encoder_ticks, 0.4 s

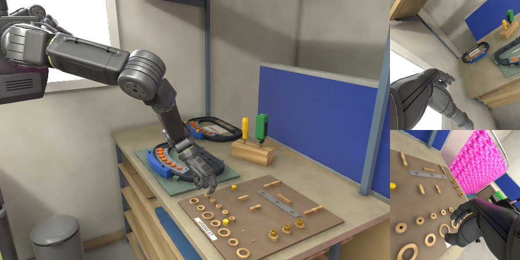R joints 73 58 -124 88 41 -64 136, 449 -451 97, 0 0 -100, 27 -96 -1, 30, tips 13 18 104, 19 60 105, 5 61 105, -8 34 56, -18 33 50. L joints -67 78 94 128 86 -81 27, 383 400 500, 1 0 -100, -100 0 -1, 81, tips 13 10 103, 18 -89 104, 3 -90 105, -11 -90 102, -24 -88 86. Torso joints 902. Base. Camera -148 -1087 609, 62 71 -33, 74 -67 -2
2881,2709,639,3054,2509,1322,3597,30,13,18,104,19,60,105,5,61,105,-8,34,56,-18,33,50,1286,2941,3123,3503,3031,1130,2354,81,13,10,103,18,-89,104,3,-90,105,-11,-90,102,-24,-88,86,902,0,0,2048

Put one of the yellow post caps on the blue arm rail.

2808,2711,670,2847,2623,1411,3564,30,13,18,104,19,60,105,5,61,105,-8,34,56,-18,33,50,1286,2941,3123,3503,3031,1130,2354,81,13,10,103,18,-89,104,3,-90,105,-11,-90,102,-24,-88,86,902,0,0,2048
